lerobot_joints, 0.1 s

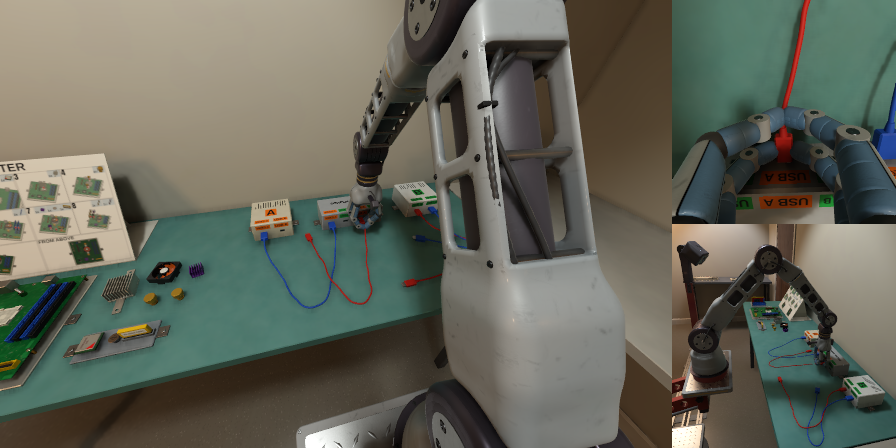R joints 5 34 103 0 43 -94, 857 -47 38, -1 0 -100, 2 100 0, 0, tips 18 -5 143, 18 5 143, -18 13 145, -18 -13 145. Torso joints 332. Base. Head -13 40. Camera 319 171 514, 75 -18 -64, -23 -97 0
{"j1.pos": 4.8, "j2.pos": 34.4, "j3.pos": 103.3, "j4.pos": -0.2, "j5.pos": 42.9, "j6.pos": -93.7, "grip.pos": 0, "thumb_x.pos": 18.2, "thumb_y.pos": -4.7, "thumb_z.pos": 142.6, "index_x.pos": 18.4, "index_y.pos": 5.4, "index_z.pos": 143.2, "middle_x.pos": -18.4, "middle_y.pos": 12.5, "middle_z.pos": 144.8, "ring_x.pos": -18.4, "ring_y.pos": -13.2, "ring_z.pos": 145.3, "t1.pos": 332.3, "forward.pos": 0.0, "left.pos": 0.0, "turn_left.pos": 0.0, "pan.pos": -13.2, "tilt.pos": 40.0}

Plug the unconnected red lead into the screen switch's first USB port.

{"j1.pos": 4.8, "j2.pos": 34.8, "j3.pos": 102.5, "j4.pos": -0.1, "j5.pos": 42.8, "j6.pos": -93.6, "grip.pos": 0, "thumb_x.pos": 18.3, "thumb_y.pos": 21.2, "thumb_z.pos": 124.7, "index_x.pos": 18.4, "index_y.pos": -33.6, "index_z.pos": 111.1, "middle_x.pos": -18.4, "middle_y.pos": -33.3, "middle_z.pos": 109.9, "ring_x.pos": -18.4, "ring_y.pos": 33.7, "ring_z.pos": 109.4, "t1.pos": 332.2, "forward.pos": 0.0, "left.pos": 0.1, "turn_left.pos": 0.0, "pan.pos": -13.1, "tilt.pos": 39.9}
